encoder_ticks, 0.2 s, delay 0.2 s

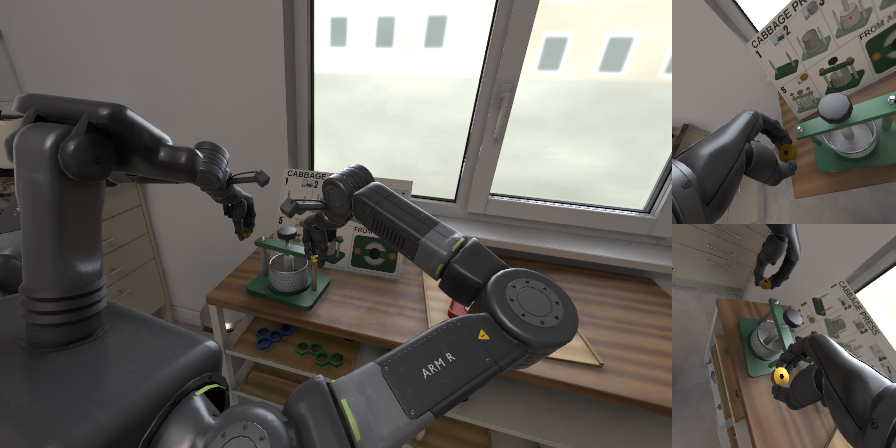R joints 122 45 -80 111 95 -71 21, 506 -91 176, 1 0 -100, 67 74 0, 22, tips 15 28 124, 24 65 125, 6 64 125, -10 43 56, -22 42 51. L joints 136 35 -94 111 80 -94 90, 531 123 185, 0 0 -100, -96 -29 0, 22, tips 16 -27 124, 24 -64 125, 7 -64 126, -10 -43 56, -22 -41 51. Torso joints 115. Base. Camera -25 -341 539, 84 33 -43, 38 -93 3
3437,2563,1139,3309,3130,1242,2291,22,15,28,124,24,65,125,6,64,125,-10,43,56,-22,42,51,3594,2446,978,3307,2960,973,3072,22,16,-27,124,24,-64,125,7,-64,126,-10,-43,56,-22,-41,51,115,0,0,2048

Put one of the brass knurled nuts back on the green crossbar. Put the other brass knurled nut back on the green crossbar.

3397,2497,1186,3176,3243,1219,2025,7,16,40,121,23,59,124,6,59,123,-10,43,56,-21,42,51,3589,2356,956,3185,2959,907,3165,7,15,-36,122,23,-59,124,6,-59,124,-10,-42,56,-21,-41,52,115,0,0,2048
